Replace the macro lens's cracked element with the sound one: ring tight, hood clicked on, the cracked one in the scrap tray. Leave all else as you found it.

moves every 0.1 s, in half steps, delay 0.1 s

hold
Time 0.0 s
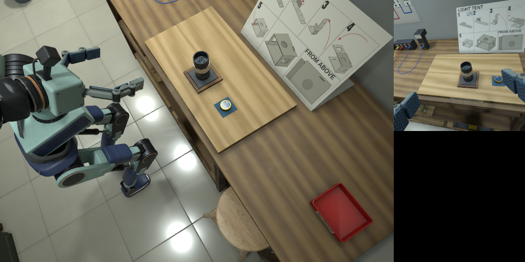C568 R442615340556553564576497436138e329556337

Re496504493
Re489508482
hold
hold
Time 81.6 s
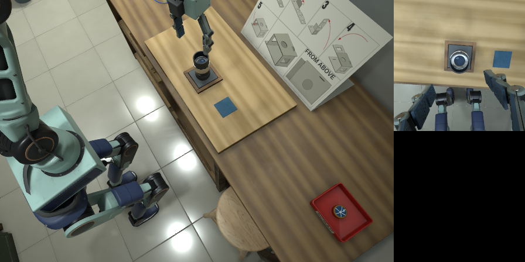C568 R483642380500600501576501435091e405560340

hold
hold
hold
hold
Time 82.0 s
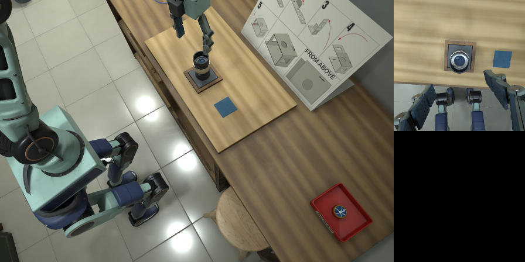C568 R483642380500600501576501435091e405560340

hold
hold
hold
hold
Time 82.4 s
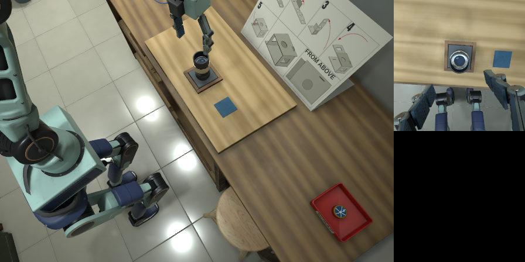C568 R483642380500600501576501435091e405560340

done
